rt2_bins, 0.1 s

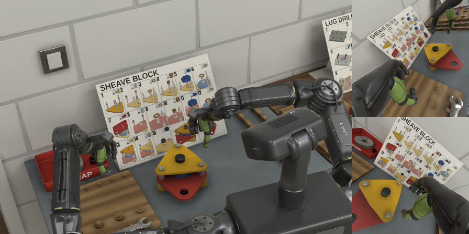R 454 95 153, -2 9 -100, 98 21 0, 60, tips 15 9 124, 21 84 125, 4 84 125, -13 85 122, -27 87 109. L 396 386 167, -12 -23 -96, -89 46 0, 25, tips 16 -19 107, 16 -74 108, 6 -44 74, -10 -40 66, -21 -39 60. Base. Camera -752 471 1178, 78 -19 -60, -28 -96 -5

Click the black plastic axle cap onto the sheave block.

0 131 110 129 133 129 123 95 128 128 128 128 128 128 128 128 128 128 128 128 128 128 128 128 128 128 128 128 128 189 128 128 128 128 128 128 128 128 128 128 128 128 128 128 128 128 128 128
